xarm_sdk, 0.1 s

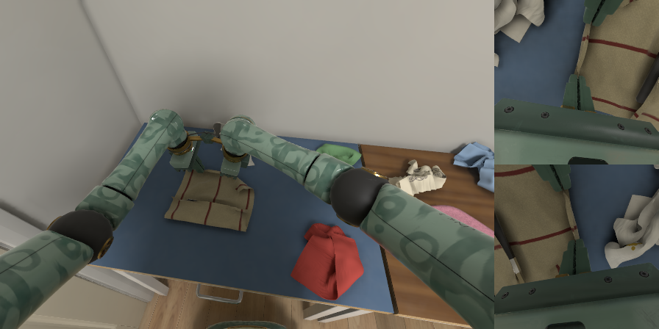R 554 58 808, 17 19 -97, 98 -17 14, 2. L 571 152 806, 10 -23 -97, -98 16 -14, 2. Base. Head 0 52. Camera 136 0 1383, 62 0 -79, 0 -100 0
right.set_servo_cartesian([554.3, 57.7, 808.4, 171.9, -12.2, 81.7])
right.set_gripper_position(12)
left.set_servo_cartesian([570.9, 152.1, 805.8, -172.0, -12.1, -100.7])
left.set_gripper_position(13)
base.move(0.0, 0.0, 0.0)
head.move(0.1, 52.0)

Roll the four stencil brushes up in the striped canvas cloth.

right.set_servo_cartesian([554.8, 57.8, 808.8, 171.9, -12.1, 81.7])
right.set_gripper_position(151)
left.set_servo_cartesian([570.7, 152.2, 805.9, -172.1, -12.1, -100.7])
left.set_gripper_position(29)
base.move(0.0, -0.1, 0.0)
